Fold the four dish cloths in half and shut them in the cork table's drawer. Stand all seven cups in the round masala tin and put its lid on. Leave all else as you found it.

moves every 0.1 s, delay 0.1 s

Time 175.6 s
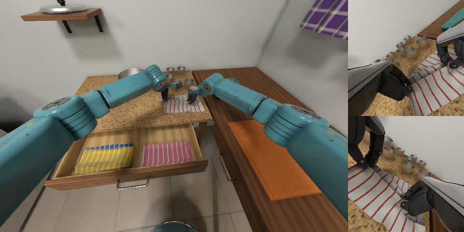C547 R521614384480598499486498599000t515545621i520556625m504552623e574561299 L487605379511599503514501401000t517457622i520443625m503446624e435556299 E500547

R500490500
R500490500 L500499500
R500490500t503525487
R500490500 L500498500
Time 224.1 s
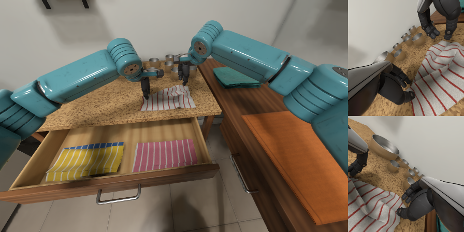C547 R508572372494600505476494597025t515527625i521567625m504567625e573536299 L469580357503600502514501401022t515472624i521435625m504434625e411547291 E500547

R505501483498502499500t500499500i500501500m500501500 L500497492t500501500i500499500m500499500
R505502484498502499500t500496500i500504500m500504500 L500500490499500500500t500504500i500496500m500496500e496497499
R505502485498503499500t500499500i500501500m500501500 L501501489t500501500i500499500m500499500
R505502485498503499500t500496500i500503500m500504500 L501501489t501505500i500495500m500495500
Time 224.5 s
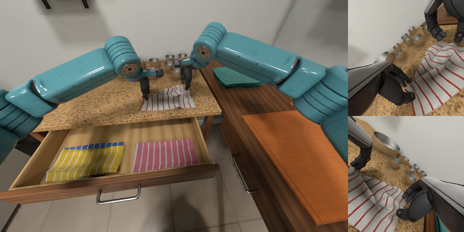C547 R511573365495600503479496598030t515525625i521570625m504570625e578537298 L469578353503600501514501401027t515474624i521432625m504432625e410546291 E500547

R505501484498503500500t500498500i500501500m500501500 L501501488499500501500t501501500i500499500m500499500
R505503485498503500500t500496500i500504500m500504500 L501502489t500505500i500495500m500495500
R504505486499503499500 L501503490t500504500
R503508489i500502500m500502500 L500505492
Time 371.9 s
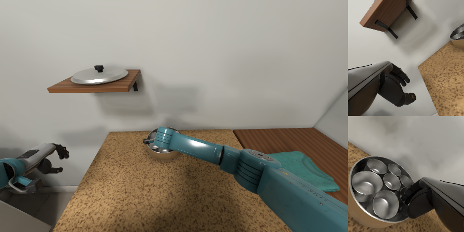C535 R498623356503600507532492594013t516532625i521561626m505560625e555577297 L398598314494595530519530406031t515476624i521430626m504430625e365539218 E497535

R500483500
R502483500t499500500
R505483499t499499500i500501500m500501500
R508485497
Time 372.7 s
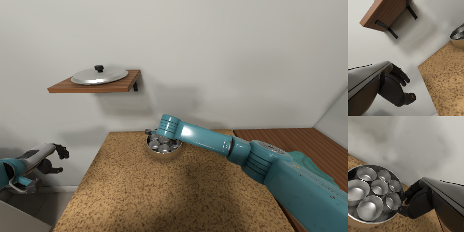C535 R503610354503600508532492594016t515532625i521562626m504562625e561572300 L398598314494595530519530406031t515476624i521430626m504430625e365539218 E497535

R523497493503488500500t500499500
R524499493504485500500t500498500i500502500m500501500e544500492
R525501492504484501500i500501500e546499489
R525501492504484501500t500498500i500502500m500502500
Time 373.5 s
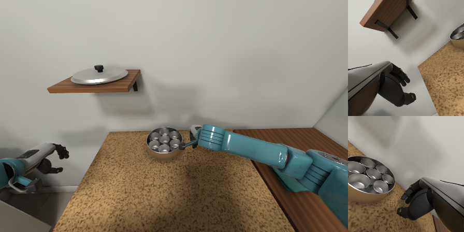C535 R523608349497598518495481598022t515528625i521566626m504565625e595572291 L398598314494595530519530406031t515476624i521430626m504430625e365539218 E497535

R525501493504485501500i500501500
R525501493504484501500t500498500i500502500m500502500
R526501493504484501500
R526501492504484501500m500502500
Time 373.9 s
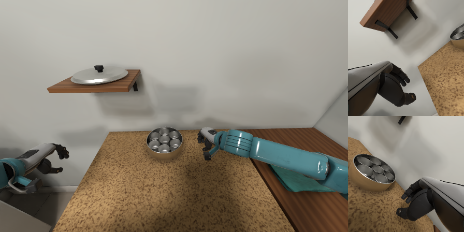C535 R533609346491597523473476593026t515526625i521567626m504567626e611569280 L398598314494595530519530406031t515476624i521430626m504430625e365539218 E497535

R525501492504484501500
R525501492504484501500t500498500i500502500m500502500
R524501493504485501500
R515500497
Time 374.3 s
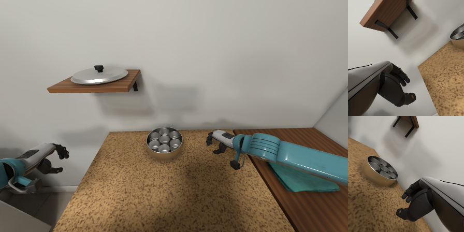C535 R544609343484595526452470582029t515525625i521569626m504569626e623563269 L398598314494595530519530406031t515476624i521430626m504430625e365539218 E497535

R505500499501497500500
hold
hold
hold
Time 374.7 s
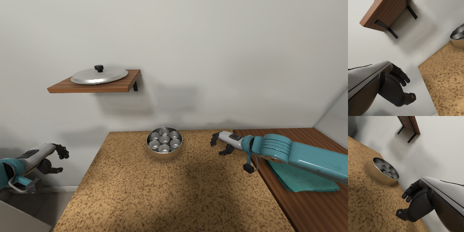C535 R548609342482595527446468577031t515524625i521570626m504570626e626560265 L398598314494595530519530406031t515476624i521430626m504430625e365539218 E497535

hold
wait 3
L503485500t500501500i500499500m500499500
L505469501500501500500t500502500i500498500m500498500
L507462501499502500500
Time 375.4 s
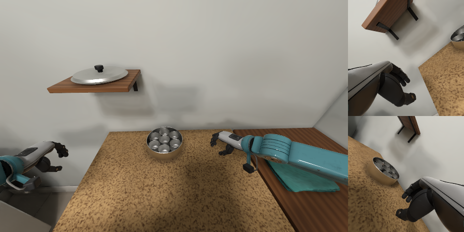C535 R548609342482595527446468578031t515524625i521570626m504570626e626560265 L399594314494595530518530406032t515476624i521430626m504430625e365539217 E497535

L507463502t500502500m500498500
L506464502499501500500i500499500
L506463501499502500500t500502500i500498500m500498500
L507462501
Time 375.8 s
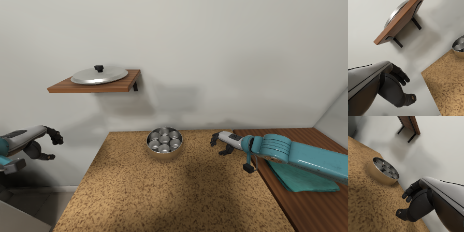C535 R548609342482595527446468578031t515524625i521570626m504570626e626560265 L401578314495596528516529406036t515478624i521428626m504428625e366537217 E497535

L507463502500501500500t500502500m500498500
L506464502500501500500
L506463502499502500500t500502500i500498500m500498500
L507463503m500499500
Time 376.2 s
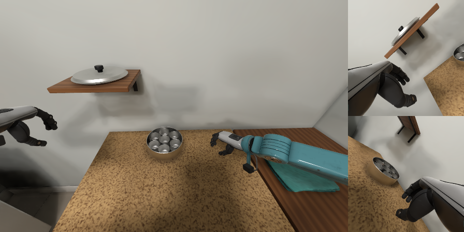C535 R548609342482595527446468578031t515524625i521570626m504570626e626560265 L404560315496596528514528405040t515480624i521426626m504425625e365540223 E497535

L508464505500501500500t501502500m500499500
L509465506501502500500t501502500i500498500m500499500
L510465507502503500500t500502500m500498500e507504535
L510466508503503500500t500502500i500498500m500498500
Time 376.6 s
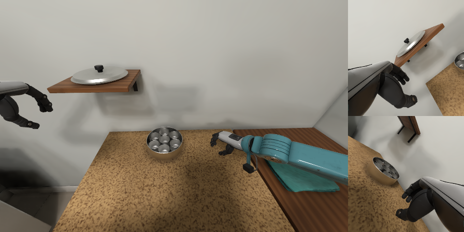C535 R548609342482595527446468578031t515524625i521570626m504570626e626560265 L408547317497596529511529405043t515482624i521424626m504424625e366545234 E497535

L511467510503502500500t500502500m500498500
L511468511503502500500t500503500i500498500m500498500
L511468512503503501500t500502500
L511471513503503501500t500503500i500497500m500498500
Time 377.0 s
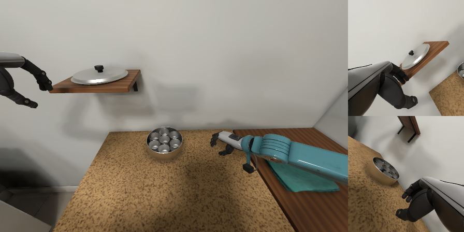C535 R548609342482595527446468578031t515524625i521570626m504570626e626560265 L412532321498595533508533406048t515484624i521422626m504422626e370544249 E497535

L511474516502502500500m500498500
L511479520499502500500
L511483523497502500500
L511487526496502500500
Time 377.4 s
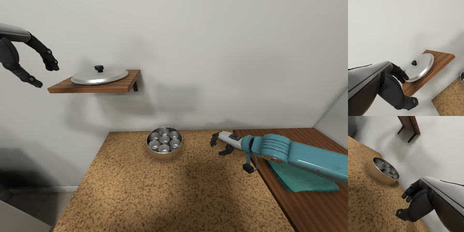C535 R548609342482595527446468578031t515524625i521570626m504570626e626560265 L417521330499595532504532405052t515487624i521420626m504420626e379538265 E497535

L511490528495501500500
L510492530495501500500
L510493530495502500500
L509495530495502500500
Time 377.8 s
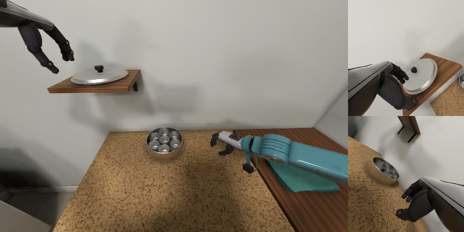C535 R548609342482595527446468578031t515524625i521570626m504570626e626560265 L421518341500597525502525403052t515487624i521420626m504420626e386534273 E497535

L509497529495502500500
L507499528495501501500
L506500526495501501500
L504503525495501500500
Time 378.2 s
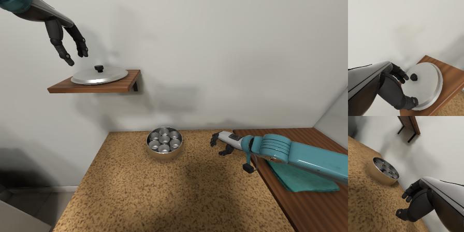C535 R548609342482595527446468578031t515524625i521570626m504570626e626560265 L424517353500599517499517401052t515487624i521420626m504420626e396528281 E497535

L503504525495501500500
L503505525495501500500
L503505525495501500500
L503505525495501500500
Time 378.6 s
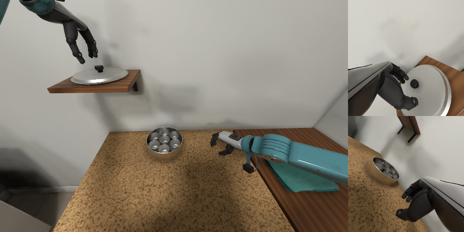C535 R548609342482595527446468578031t515524625i521570626m504570626e626560265 L426519363500600508498508400052t515487624i521420626m504420626e405523286 E497535

L502505523495501501500
L501504514
hold
L499500501
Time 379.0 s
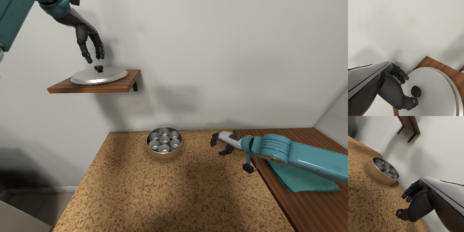C535 R548609342482595527446468578031t515524625i521570626m504570626e625560265 L426520370500600502496502400052t515487624i521420626m504420626e417516289 E497535

hold
hold
hold
hold
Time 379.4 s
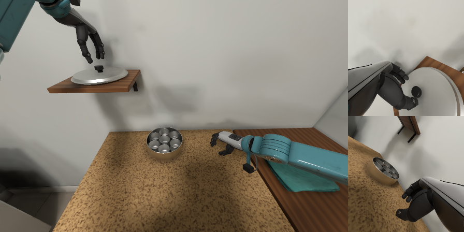C535 R548609342482595527446468578031t515524625i521570626m504570626e626560265 L426520371500600503497503400052t515487624i521420626m504420626e417516289 E497535

L499500499
hold
hold
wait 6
L501506499t500499500i500501500m500501500
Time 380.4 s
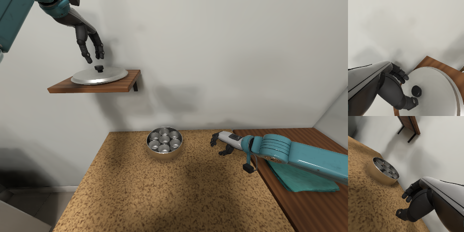C535 R548609342482595527446468578031t515524625i521570626m504570626e626560265 L426520370500600503497503400052t515487624i521420626m504420626e417516289 E497535

L502512499t500497500i500503500m500503500
L501516499t500495500m500502500
L501515499t500498500m500502500
L501515499t500496499i500504499m500502499
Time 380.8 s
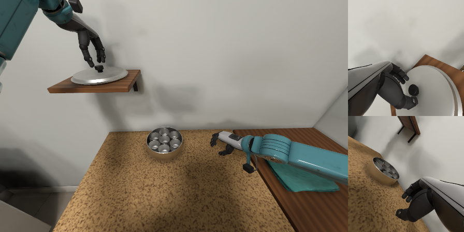C535 R548609342482595527446468578031t515524625i521570626m504570626e626560265 L427525370500600503497503400048t515484624i521422626m504422626e414521289 E497535

L502514499t501491499i500507499m500504499
L501509500t500499500i500502500m500501500
Li500498500
hold
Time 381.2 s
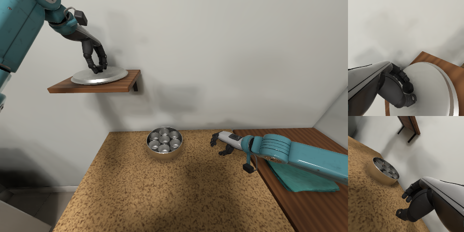C535 R548609342482595527446468578031t515524625i521570626m504570626e626560265 L427530370500600503497503400037t516478624i521427625m504425625e411526289 E497535

Lt500499500i500503500m500503500
L500501500t500496500m500505500
Lm500505500
Lt500496500i500505500m500505500
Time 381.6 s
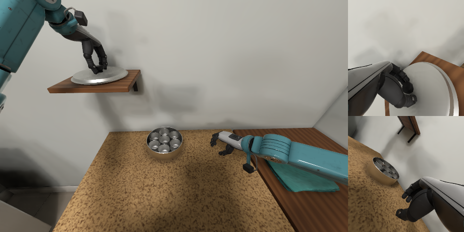C535 R548609342482595527446468578031t515524625i521570626m504570626e626560265 L427530370500600503497503400038t515480624i521427625m504426625e411526289 E497535

Lt500497500i500505500m500505500
Lt500497500i500505500m500505500
Lt500496500i500505500m500505500
Li501500500m500505500
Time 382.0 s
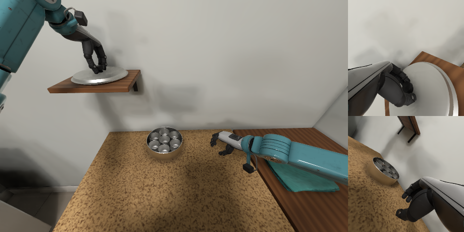C535 R548609342482595527446468578031t515524625i521570626m504570626e626560265 L427530370500600503497503400029t515477624i521432626m504433625e411526289 E497535

Lt500496500i500499500m500501500
Lt500495500m500499500
hold
Lt500495500
R500500501 Lt500493498i500507498m500505498
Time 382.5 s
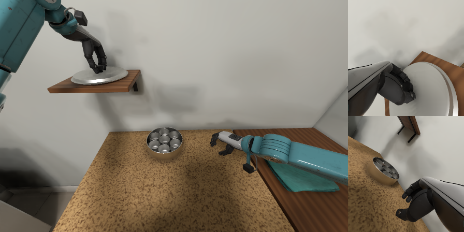C535 R548609342482595527446468577031t515524625i521570626m504570626e626560265 L427530370500600503497502400026t515472625i521431626m504433626e411526289 E497535

Lt501484495i500513496m500508497
Lt502477492i499517495m500510496
hold
hold
hold
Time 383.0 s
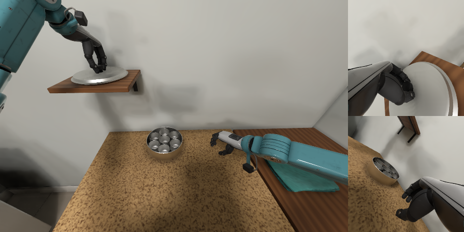C535 R548609342482595527446468578031t515524625i521570626m504570626e626560265 L427530370500600502497502400021t515471624i521434625m504435625e411526289 E497535

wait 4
L500500501
hold
hold
hold
L501495499
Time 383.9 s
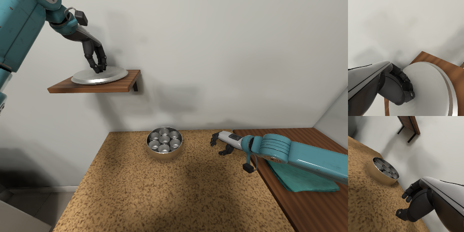C535 R548609342482595527446468578031t515524625i521570626m504570626e626560265 L427530370500600502497502400021t515470624i521434625m504435625e411525289 E497535

L502490498
L502486498
L502487498
L501492498
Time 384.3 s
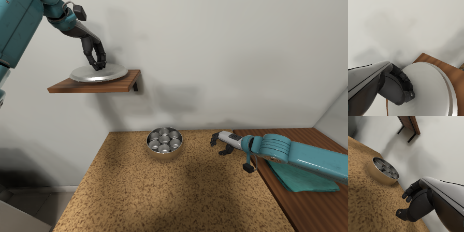C535 R548609342482595527446468578031t515524625i521570626m504570626e626560265 L428527369500600502496502400021t515470624i521434625m504436625e413523289 E497535

hold
L500498500
L500499500t501479493m501506499
hold
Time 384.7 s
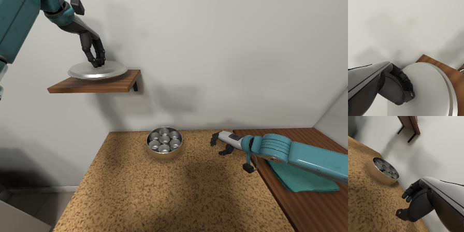C535 R548609342482595527446468578031t515524625i521570626m504570626e626560265 L428525369500600503497503400020t515470624i521435625m504437624e413522289 E497535

hold
hold
hold
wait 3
L510498498
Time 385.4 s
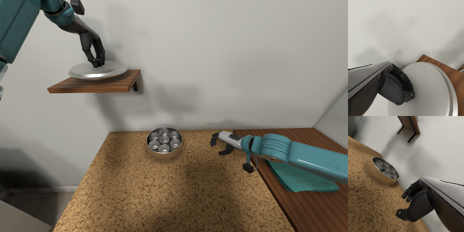C535 R548609342482595527446468578031t515524625i521570626m504570626e626560265 L428525369500600503497503400020t515471624i521435625m504437625e413522289 E497535

L520497496e503496501
L526496496e506497500
L525496496
L526497496
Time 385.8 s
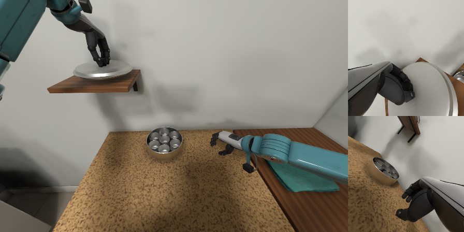C535 R548609342482595527446468578031t515524625i521570626m504570626e626560265 L435524368500600503497503400020t515471624i521435625m504437625e415521289 E497535

L527497495
L529498495
L531499495
L533500495
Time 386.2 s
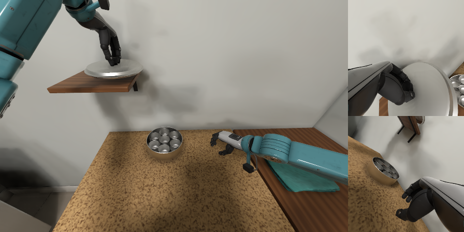C535 R548609342482595527446468578031t515524625i521570626m504570626e626560265 L446523366500600503497503400020t515471624i521435625m504437625e419520291 E497535

L535500495
L535500496
L535500496
L535500495
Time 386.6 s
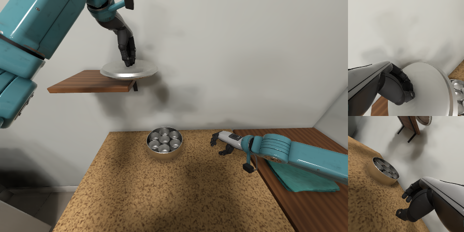C535 R548609342482595527446468578031t515524625i521570626m504570626e626560265 L461523364500600503497503400020t515471624i521435625m504437625e427520293 E497535

L535500495
L535501495
L534502495
L531504496
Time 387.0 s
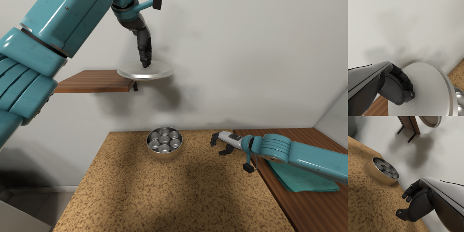C535 R548609342482595527446468578031t515524625i521570626m504570626e626560265 L476523363500600503497503400020t515471624i521435625m504437625e436519294 E497535

L529507497
L525511497e511502499
L521515498e505503501
L516519499e499507501
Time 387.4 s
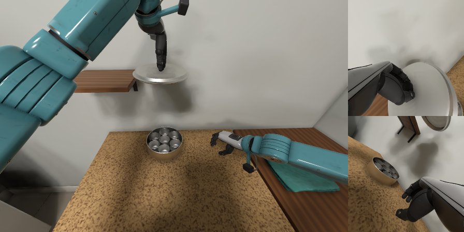C535 R548609342482595527446468578031t515524625i521570626m504570626e626560265 L488526361500600503497503400020t515471624i521435625m504437625e444519294 E497535

Re500497501 L512524499e497512504
L507529500
L504531501
L502534501
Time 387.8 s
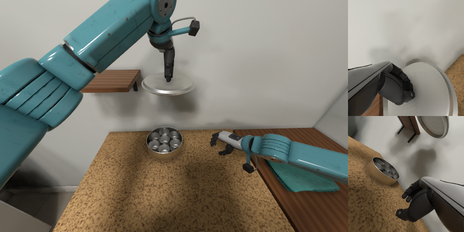C535 R548609342482595527446468578031t515524625i521570626m504570626e626559265 L494536361500600503497503400020t515471624i521435625m504437625e443524295 E497535

L500536501
L499537501
L498537501
L498537502
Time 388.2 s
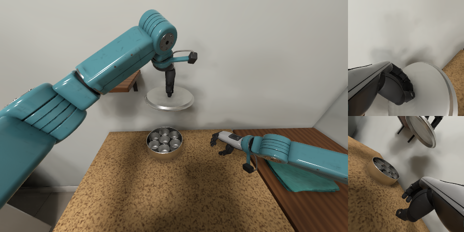C535 R548609342482595527446468578031t515524625i521570626m504570626e626559266 L494552362500600503497503400020t515471624i521435625m504437625e439534297 E497535

L497537502e488521500
L496536502
L494536503m500504498
L494535504
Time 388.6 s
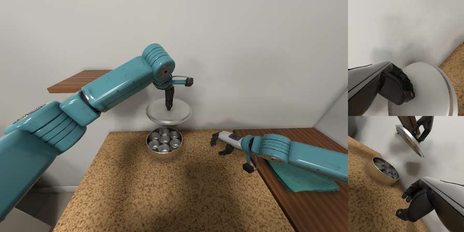C535 R548609342482595527446468578031t515524625i521570626m504570626e626559265 L493567362500600503497503400020t515471624i521435625m504437625e435544297 E497535

L494535504
L493534504
L493533504
L493532504
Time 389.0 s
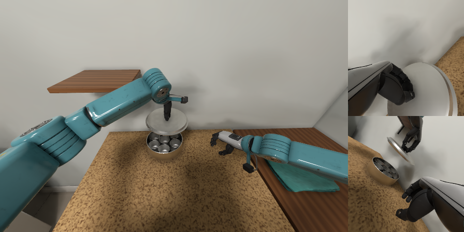C535 R548609342482595527446468578031t515524625i521570626m504570626e626559265 L490584364500600503497503400020t515470624i521435625m504437624e431555296 E497535

L494530504e494513497
L495527503e495510497
L496523502
L496521501
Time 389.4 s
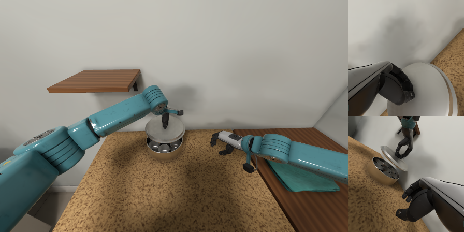C535 R548609342482595527446468578031t515524625i521570626m504570626e626559265 L488596366500600503496503400020t515470624i521435625m504437624e429559295 E497535

L497519502
L497518501
L498516501
L498510500
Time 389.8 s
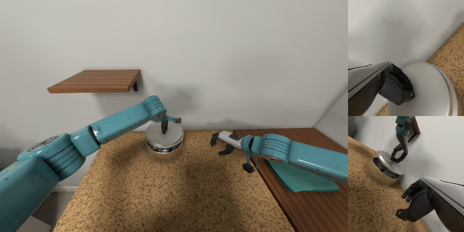C535 R548609342482595527446468578031t515524625i521570626m504570626e626559265 L486604366500600503496503400020t515470624i521435625m504437624e429563294 E497535

L500503500
hold
Lt501478492m501504499
hold
hold
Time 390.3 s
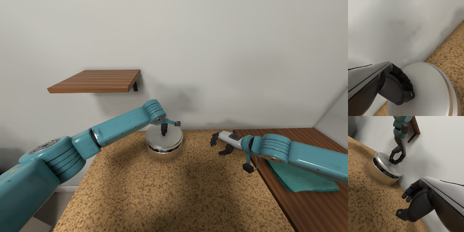C535 R548609342482595527446468578031t515524625i521570626m504570626e626559266 L486607366500600503497503400020t515470624i521435625m504437624e429565294 E497535

hold
hold
L500499500
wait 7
L500502500499500499500
L500505500
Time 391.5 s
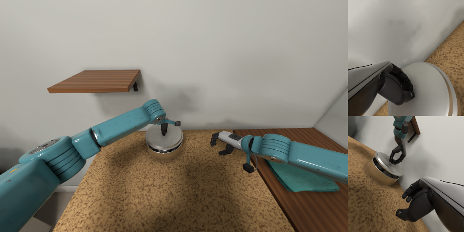C535 R548609342482595527446468578031t515524625i521570626m504570626e626559266 L486607366500600503497503400020t515470624i521434625m504436625e429565294 E497535

L499506501499500498500
L499506501499500498500
L499506501
L500506501499500499500
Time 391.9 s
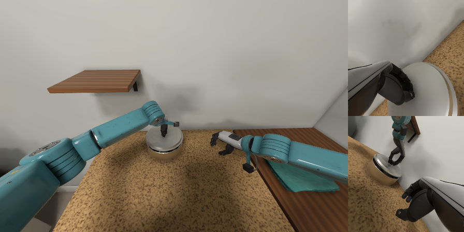C535 R548609342482595527446468578031t515524625i521570626m504570626e626559265 L486610367503600501497501400020t515470624i521434625m504436625e429566293 E497535

hold
hold
hold
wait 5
L499502500
